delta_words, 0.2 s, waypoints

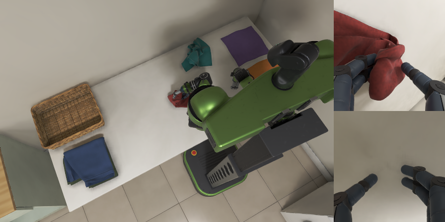R 421 1508 787, 0 100 0, -12 0 -99, 39, tips 0 -28 145, 12 27 147, -12 27 147. L 26 1499 682, -53 83 -15, -80 -55 -22, 38, tips 0 28 147, 12 -27 149, -12 -26 149. Base. Camera 1560, -3 93 36, 100 3 0

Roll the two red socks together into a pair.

R left 1 tipaway 0 open 1t500500500i500500500m500500500 L right 2 up 2 tipaway 1 tipright 3 open 62t500531498i500469498m500469498 B500501500
